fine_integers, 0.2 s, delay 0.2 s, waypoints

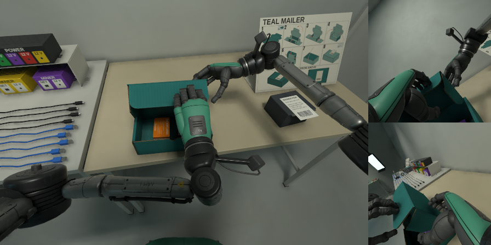R 548 -61 941, -62 57 -54, 68 74 0, 73, tips 15 3 124, 21 91 125, 4 90 125, -13 91 121, -27 92 108. L 458 -27 962, 81 10 -58, -57 -8 -82, 57, tips 15 -11 124, 21 -83 125, 5 -84 125, -12 -83 121, -27 -85 109. Base. Head 0 42. Camera 142 0 1278, 64 0 -77, 0 -100 0
54801,-6064,94134,-7866,-20285,-4326,7252,1522,307,12428,2065,9085,12526,420,9034,12476,-1287,9096,12145,-2709,9175,10829,45760,-2726,96237,-17366,15196,-7941,5747,1494,-1079,12418,2066,-8258,12517,454,-8394,12477,-1232,-8302,12119,-2722,-8528,10950,0,0,0,-1,7342

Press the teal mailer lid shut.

53531,-6070,93554,-8183,-21099,-4084,7273,1522,307,12431,2061,9101,12525,424,9049,12477,-1292,9112,12145,-2728,9260,10825,44288,-2919,92965,-17872,15753,-7445,5477,1474,-1082,12411,2163,-8091,12517,391,-8076,12549,-1228,-8319,12120,-2798,-8509,10937,-10,-5,-4,20,7343
